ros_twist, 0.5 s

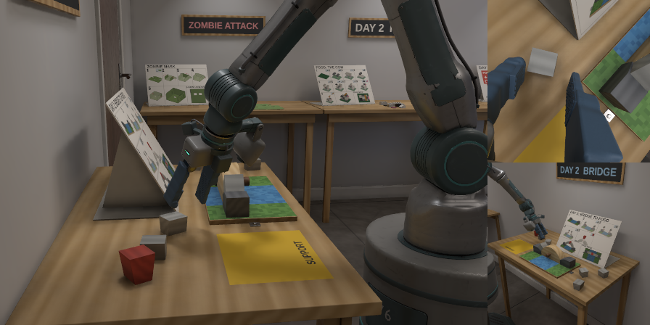R 410 -324 79, 4 -46 -89, -100 -10 1, 59. Camera 851 572 385, -51 -83 -23, -85 52 1

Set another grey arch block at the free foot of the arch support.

twist: {linear: {x: 0.029, y: 0.009, z: -0.007}, angular: {x: -0.01, y: 0.00, z: 0.07}}
gripper: {position: 0.059}
